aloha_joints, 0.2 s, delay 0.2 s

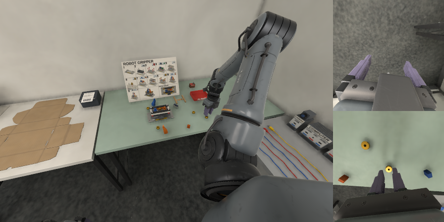R joints 25 137 -104 104 -17 28 -54, -45 -708 850, 0 0 -100, -82 -58 0, 25. L joints 27 -12 -37 83 18 -114 22, 488 -49 775, 0 0 -100, 0 -100 0, 94. Torso joints 309. Base. Head -84 44. Camera 169 -82 1447, 8 -72 -69, -99 -10 0
[0.478, -0.218, -0.647, 1.456, 0.315, -1.982, 0.378, 1.00, 0.442, 2.386, -1.818, 1.816, -0.299, 0.485, -0.944, 0.26, 0.309, 0.000, 0.000, 0.000, -1.466, 0.766]

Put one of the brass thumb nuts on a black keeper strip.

[0.478, -0.218, -0.647, 1.456, 0.315, -1.982, 0.378, 1.00, 0.444, 2.382, -1.820, 1.814, -0.298, 0.482, -0.943, 0.39, 0.309, 0.000, 0.000, 0.000, -1.466, 0.766]
